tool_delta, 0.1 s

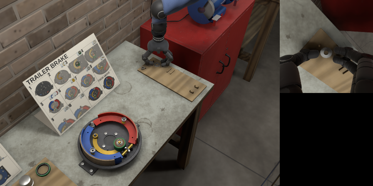R 83 1129 1224, 0 100 0, 100 0 3, 39, tips 0 -32 159, 15 30 160, -15 30 160. Base. Camera 1140, -1 74 67, 100 1 0

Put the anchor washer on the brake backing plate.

R500500501500500500494t500506500i500496500m500496500 B500500500
